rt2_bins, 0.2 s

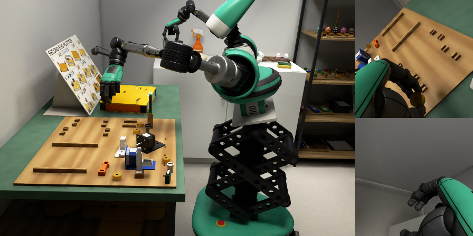R 475 -418 1052, 0 0 -100, 98 -20 0, 40, tips 15 19 125, 23 74 126, 6 74 125, -10 40 66, -22 39 60. L 561 334 934, 1 0 -100, 0 -100 0, 17, tips 16 -30 124, 23 -62 126, 6 -61 125, -10 -43 56, -22 -42 51. Base. Camera 63 1509 1378, 17 -91 -38, -98 -20 3

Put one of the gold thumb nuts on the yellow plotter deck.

0 128 128 128 128 128 128 149 128 128 128 128 128 128 128 128 128 128 128 128 128 128 128 144 108 128 129 128 159 251 128 128 128 128 128 128 128 128 128 128 128 128 128 128 128 128 128 128
